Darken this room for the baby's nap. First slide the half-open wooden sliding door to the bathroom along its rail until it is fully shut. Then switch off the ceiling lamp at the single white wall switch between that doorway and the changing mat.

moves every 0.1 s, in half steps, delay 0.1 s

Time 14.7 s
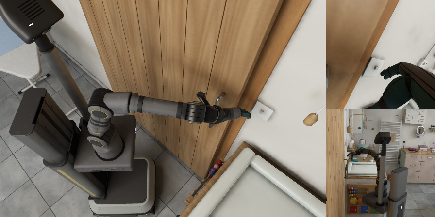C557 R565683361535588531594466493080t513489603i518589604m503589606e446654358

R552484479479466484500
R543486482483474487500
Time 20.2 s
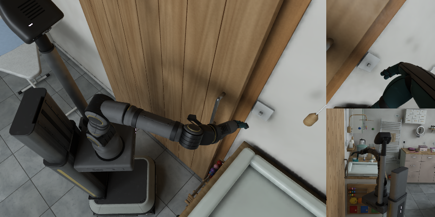C557 R559683346538589527588457518080t513489603i517589604m503590605e445654352

done
